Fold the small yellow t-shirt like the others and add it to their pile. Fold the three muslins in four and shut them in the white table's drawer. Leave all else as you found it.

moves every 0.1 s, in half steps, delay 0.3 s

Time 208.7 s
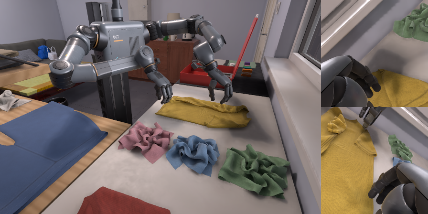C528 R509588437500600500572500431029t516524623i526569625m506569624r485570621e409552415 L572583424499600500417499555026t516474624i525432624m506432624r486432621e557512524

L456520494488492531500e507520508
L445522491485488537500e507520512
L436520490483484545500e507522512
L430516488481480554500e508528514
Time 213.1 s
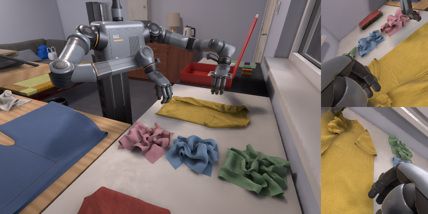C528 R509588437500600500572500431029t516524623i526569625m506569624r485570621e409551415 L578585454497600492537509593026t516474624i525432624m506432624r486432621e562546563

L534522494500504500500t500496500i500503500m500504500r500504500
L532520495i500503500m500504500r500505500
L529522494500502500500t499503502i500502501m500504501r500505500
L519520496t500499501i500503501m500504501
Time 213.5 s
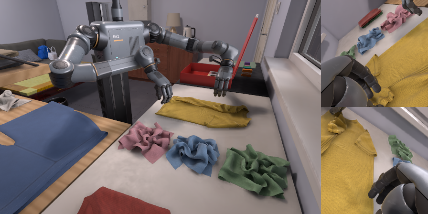C528 R509588437500600500572500431029t516524623i526569625m506569624r485570621e409551415 L583590454496600492538509592012t518464622i525436624m506435624r486436621e561547559

L511514498t500497500i500504500m500505500r500502500
L504512500499500498500t500496499i500503499m500502499
L503512501t501487496i499508497m500504498r500501500
L502512499t500499500i500501500m500501500
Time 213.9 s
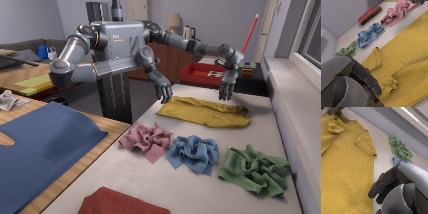C528 R509588437500600500572500431029t516524623i526569625m506569624r485570621e409551415 L588594453496600492540509591010t517466624i525439625m506440625r486441621e561549555

L503512498t501492497i500504499m500503499
L502508499t502485493i499509497m500505498
Lt499504502i500499501m500500501
Lt500505502i500498501m500498501
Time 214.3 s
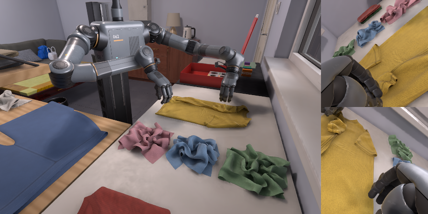C528 R509588437500600500572500431029t516524623i526569625m506569624r485570621e409551415 L589597452496600492540509591000t517459622i524444624m506443624r486442621e561550555

Li500499500m500498501
L501502502t500504501i500499500
L501506502
L500510500i500500501
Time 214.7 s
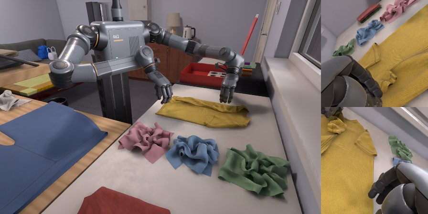C528 R509588437500600500572500431029t516524623i526569625m506569624r485570621e409551415 L589597452496600492540509591000t517460623i524444624m506444624r486443621e561550555

L500514500
L500516500
L500514500
L500512500
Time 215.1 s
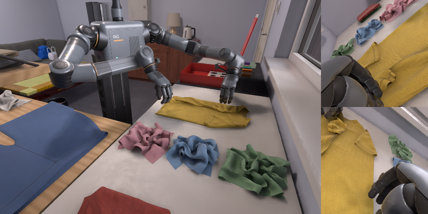C528 R509588437500600500572500431029t516524623i526569625m506569624r485570621e409551415 L589599452496600492540509591003t517463623i524443625m506444624r486443621e560551554

L500508500
hold
hold
hold
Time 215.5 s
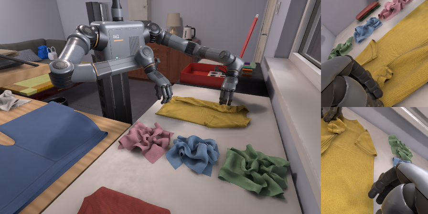C528 R509588437500600500572500431029t516524623i526569625m506569624r485570621e409551415 L589602452496600492540509591003t517463623i524444625m506444624r486443621e560552554

hold
L500502500
hold
L500504500
L500504500
L500504500
L499504498t500503500i500497499m500497500r500498500
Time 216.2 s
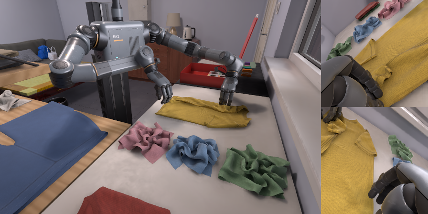C528 R509588437500600500572500431029t516524623i526569625m506569624r485570621e409551415 L589603452496600492540509591003t517463623i524444625m506444624r486443621e560552554

L498504497
L497502495i500497500r500498500
L496502493t500504501i500496501m500495501r500496500
L496504493i500496501m500495501
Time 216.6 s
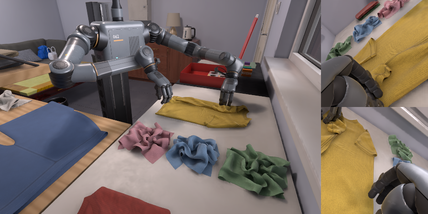C528 R509588437500600500572500431029t516524623i526569625m506569624r485570621e409551415 L589604452496600492540509591005t517464623i524443624m506443624r486442621e559553554

L496504493t500506500i501494500m500492500r500495500
L497504495t500504500i500497500m500495500r500499500
R499500498 L496504493t500508499i501493500m500492500r500495500
L498504492t500506500i500495500m500495501r500497500
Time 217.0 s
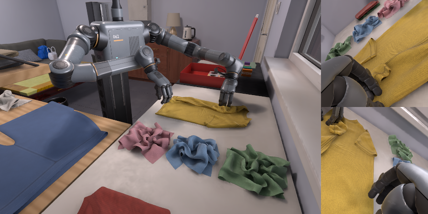C528 R509588437500600500572500431029t516524623i526569625m506569624r485570621e409551415 L589604451497600492540509591013t517468624i525439625m506438625r486438621e559553552

R500500500 L496504493t501509500i501491500m500494500r499493500
L497504495t501507500i500495500m500497500r500496500
L497504495t501510500i500495500m500494500r499494500
L497504495t501509500i500498500m500497500
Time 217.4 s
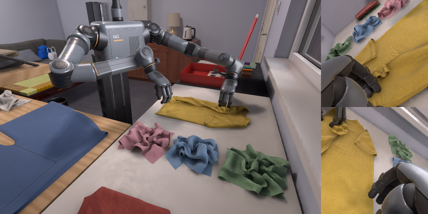C528 R509588437500600500573500431029t516524623i526569625m506569624r485570621e409551415 L588604449497600492540509591027t517474623i525432624m506430625r486433621e559553551

L498504497t501511500i500496500m500496500r499494500
L498504497
L498502497t500510500i500495500m500496500r500495500
L498504497
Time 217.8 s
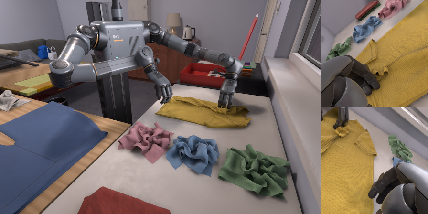C528 R509588437500600500572500431029t516524623i526569625m506569624r485570621e409551415 L587604448497600492540509591040t517482623i526426624m506425624r485427621e559553550

L500504496t500509500i500495500m500495500r500495500
L500504496m500496500
L498504497t500508500i500495500m500495500r499495500
L498504497t500507500i500495500m500495500r500495500
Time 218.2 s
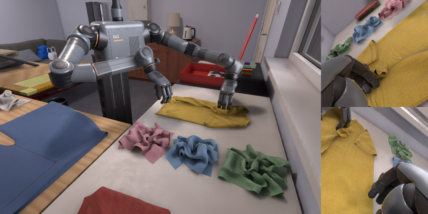C528 R509588437500600500572500431029t516524623i526569625m506569624r485570621e409551415 L587604447497600492540509591052t517490623i526421625m506421624r485421621e559553549

L498504497t500507500i500495500m500495500r499495500
L497504495t500506500i500496500m500496500r500496500
L497504495t500507500i500495500m500495500r500495500
L497504495m500496500r500496500
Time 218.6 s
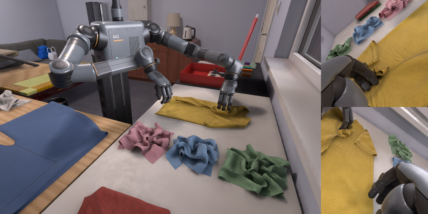C528 R509588437500600500572500431029t516524623i526569625m506569624r485570621e409551415 L586603445497600492540509591065t517497623i527415625m506415624r484415621e559553548

L498504497t500506499i500495500m500495500r500495500
L498504497i500496500m500496500r500496500
L497504495t500505499i500495500m500495500r500495500
L499504494t500503500
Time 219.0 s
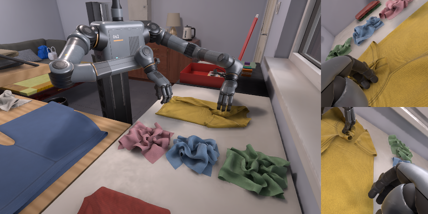C528 R509588437500600500572500431029t516524623i526569625m506569624r485570621e409551415 L586603444497600492540509591076t517503623i528410625m506410624r484410621e559553547

L500504496t501504500i500495500m500495500r500495500
L497504495t500502501i500498500m500497500r500497500
L497504495t500504499i500495500m500494500r500495500
L497504495t500502500i500498500m500497500r500497500
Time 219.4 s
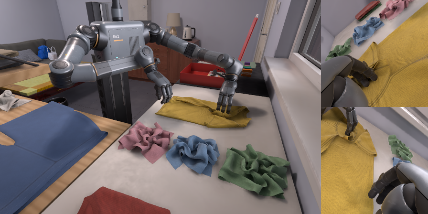C528 R509588437500600500572500431029t516524623i526569625m506569624r485570621e409551415 L585604443497600492540508591086t517508622i528405625m506405624r483405621e558553546

L497504495t501504498i500496500m500494500r499494500
L497504495t501501499m500498500r500498500
L499504494t501503498i501495499m500494500r499494499
L499502494
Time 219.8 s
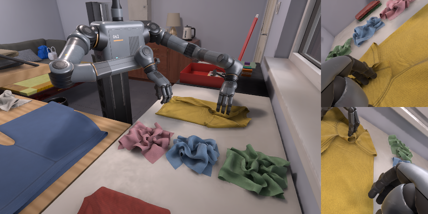C528 R509588437500600500572500431029t516524623i526569625m506569624r485570621e409551415 L584603441497600492540508591096t517512622i528400625m506399625r483400622e558553545

Lt501499500
Lt501496502r500499500
Lt501494503
Lt501492503
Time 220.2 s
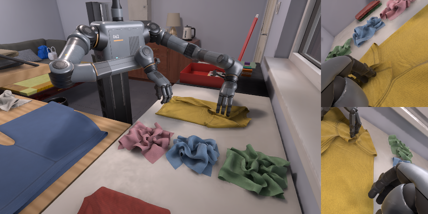C528 R509588437500600500572500431029t516524623i526569625m506569624r485570621e409551415 L584604440497600492540508591096t517516620i529395624m506393625r482393621e558553544

Lt500492502
Lt500493502
Lt500495501
hold
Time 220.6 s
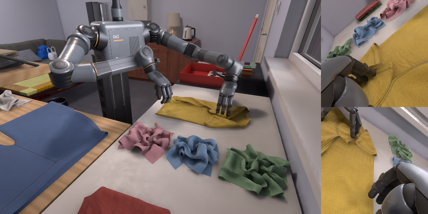C528 R509588437500600500573500431029t516524623i526569625m506569624r485570621e409551415 L584603440497600492540508591096t518512622i529395624m506393625r482393621e558553544

Lt500498500
hold
Lt499499500
hold
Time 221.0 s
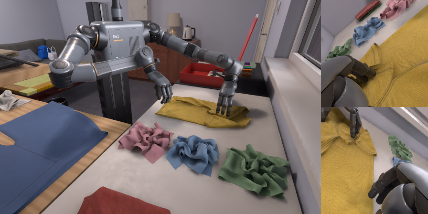C528 R509588437500600500572500431029t516524623i526569625m506569624r485570621e409551415 L584603440497600492540508591096t518509622i529395624m506393625r482393621e558553544

L500504500
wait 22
L500502500t500496501i500501501m500504500r500503500
R502500499 L500492500t500499500i500499500m500501500r500501500
R501500497 L500480500t500497500i500501500m500502500r500502500
L499472498t499500500i500499500m500499500r500500501
R499500498 L499470498t499502501i500502501m500502500r500503500
R499500498 L499470498t500504500i500501500m500501500r500501500
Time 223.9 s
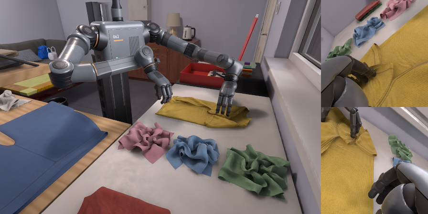C528 R509588437500600500572500431029t516524623i526569625m506569624r485570621e409551415 L584602440497600492540508591095t517507623i529395624m506395625r482395621e558553544

R501500497 L498474497t500500501i500504501m500504500r500503500
R500502496501498502500 L495484491502498499500r500502500
R498504497 L492492486502494499500t500495501
R498504497500496500500 L487496482503490501500t500497501i500497499m500500501r500504500
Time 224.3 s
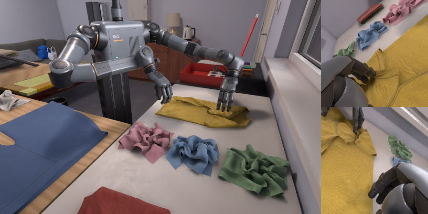C528 R509588436500600500572500431029t516524623i526569625m506569624r485570621e408551415 L584596440497600492540509591095t517509623i529398625m506396625r482397621e559551544

R498504497 L489496481503490501500t500490502i500499500m500502500r500505500
R498504497500496500500 L490496483502492499500t500499500i500496499r500501500
R498504497500496500500 L489496486502492499500t500498499i500502498m500506499r500504500
R498504497 L488496484502490499500i499507499r500504500
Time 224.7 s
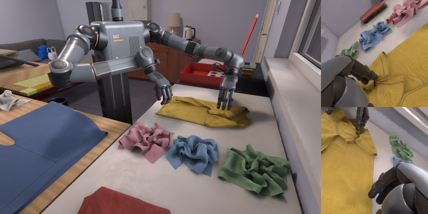C528 R509589435499600500574501433029t516524623i526569625m506569624r485570621e407551415 L582594437497600494535507593088t517505624i528403626m506398625r483400621e559550542

R498504497500496500500 L490496483502490499500t500496499i499508499m500507500r501507500
R499506494 L490496483502492499500i500502499m500506500
R499506494500496500500 L488496484503492501500t500495500i500503500m500505501r500505500
R498504497 L488496484503490501500t500495500i500504500m500505500r500505500
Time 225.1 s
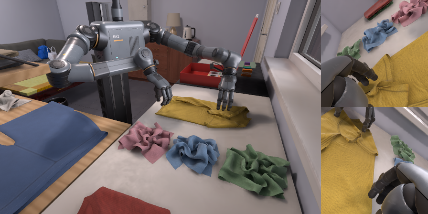C528 R508590435499600500576501435029t516524623i526569625m506569624r485570621e406551415 L579593433498600495528505596079t517501624i528408625m506404624r483405621e559550541

R498504497500496500500 L488496484502490499500t500495500i500505500m500505500r500505500
R498504497 L490498483502492499500t500495500i500504500m500505500r500505500
R498504497500496500500 L491498485502492499500t500493500i500504500m500505500r500505500
R500504496 L491496485502490499500t500495500i500505500m500505500r500505500
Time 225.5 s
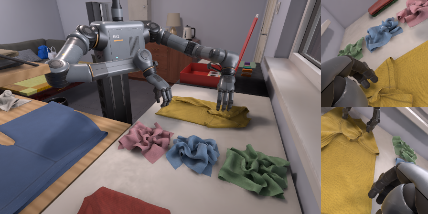C528 R508591433499600500577501437029t516524623i526569625m506569624r485570621e404550415 L577592429498600497522504598067t517495624i527413625m506411625r484412621e558550539

R500504496500496500500e493492497 L488496484500490500500t500494500i499507500m500505500r500505500
R498504497 L488496484502492499500i500505500m500505500r500505500
R498504497500496500500 L490496483502492499500t500494500i500505500m500505500r500505500
R498504497 L490496483503490501500t500496500i500505500m500505500r500505500
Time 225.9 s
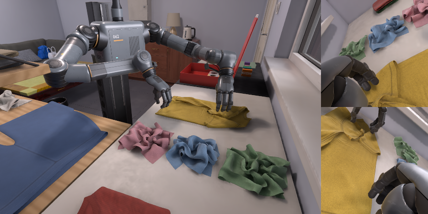C528 R508592433499600500579501439029t516524623i526569625m506569624r485570621e403550414 L575592426499600498515502599054t517489624i527418625m506418625r484418621e558550536

R497506495499498498500 L489500486503492501500t500496500i500505500m500505500r500505500
R498510497499496498500 L490508487502494499500t500496500i500505500m500505500r500505500
R499516498 L494516490499494498500i500504500m500505500r500504500e498502497
R499518498500498500500 L495522491500494500500t499496500m500503500
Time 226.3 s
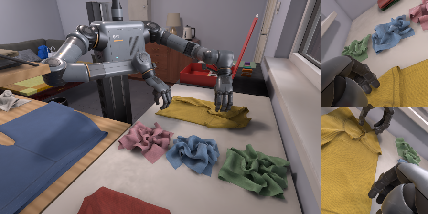C528 R507593432499600500581501441029t516524623i526569625m506569624r485570621e402549414 L572591422499600500508500600042t517483624i526425625m506424625r485424621e557549533

R499518498 L495522491500494500500t500496499i500503499r500502500
R499518498500498500500 L492522491500494500500t501486497i499509498m500504499
R499518498 L491522493500494500500t500501500i500501500m500501500
R499518498500498500500 L493522492500494500500t500496500i500502500m500502500
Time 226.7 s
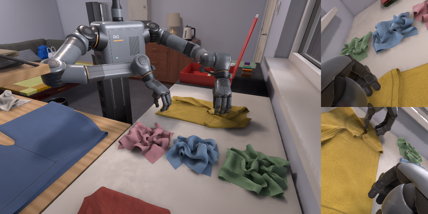C528 R507596431500600500582500443029t516524623i526569625m506569624r485570621e400550415 L571595420500600500503500600033t517479624i526429625m506429625r485429621e556551532

R497516499 L495522491500494500500t499504501i500496501m500499500
R497510499500498500500 L495514496
R500502500 Lm500499500
hold
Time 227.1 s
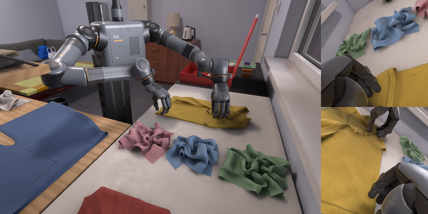C528 R507600431499600500583500444029t516524623i526569625m506569624r485570621e400552416 L569600418500600500499500600025t517474623i525433624m506431624r485430621e554553530

hold
R503502498 L502504499
R506506499 L501506497
L501504497
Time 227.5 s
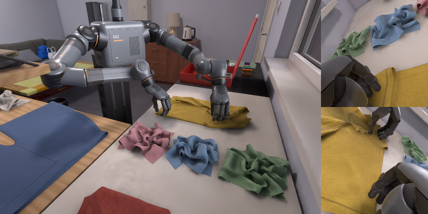C528 R507601431499600500583500445029t516524623i526569625m506569624r485570621e400552416 L569601418500600500498500600028t517476623i526431625m506430624r485430621e554553530

hold
hold
L498500501
hold
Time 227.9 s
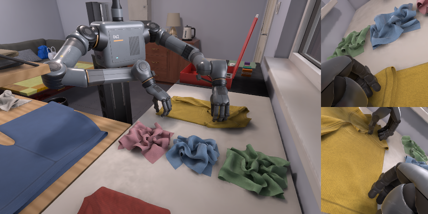C528 R508602430499600500583500445029t516524623i526569625m506569624r485570621e400552416 L569602417500600500498500600028t517476623i526431625m506430624r485430621e554553530

R500502500 L500502500
R500504500 L500504500
R500504500 L500506500
R500504500 L500506500
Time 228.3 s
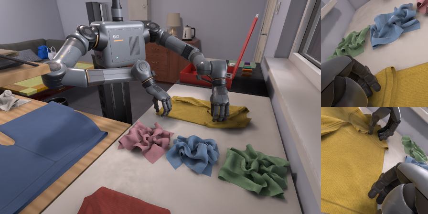C528 R507602430500600500583500445029t516524623i526569625m506569624r485570621e400553416 L569602417500600500498500600028t517476623i526431625m506430624r485430621e554553530

R500506500 L500504500
R500506500 L500504500
L500506500
R498506501t501500500
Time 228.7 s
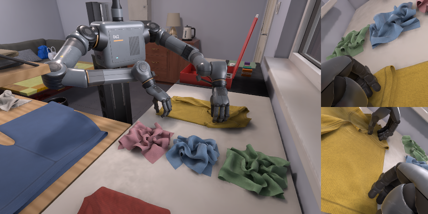C528 R508603430500600500583500445029t516524623i526569625m506569624r485570621e400553416 L569603417500600500498500600028t517476623i526431625m506430624r485430621e553554530

L500506500
Ri500499500r500498500 Lt500499500i500501500m500502500r500502500
R500506500t501507499i500496499m500498500r501494500 L499506503500500500500t501493499i500504499r501506500
R502506499t501516497i499491498m500496499 L500506504t502483496i499509498m500504499
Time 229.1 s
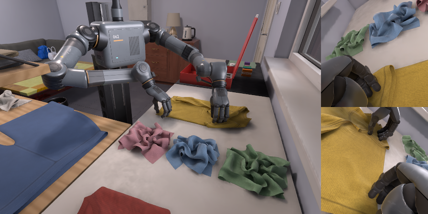C528 R508603430500600499583500445029t517524623i526569625m506569624r485570621e400553416 L569604417500600500498500600028t517476623i526431625m506430624r485430621e553554529

Rt503527492i499485496m500492498 L500506504t503472490i499516495m500507497r500504500
R503504498t504531487i499482494m500490497r500497500 Lt503470488i499517494m500509497r500503500
Rt503521490i499486495m500491497r500496500 L500504504t502480491i499513495m500508498r500503500
R502504499t502513494i499488496m500494498r500496500 Li499513496m500506499r500504500
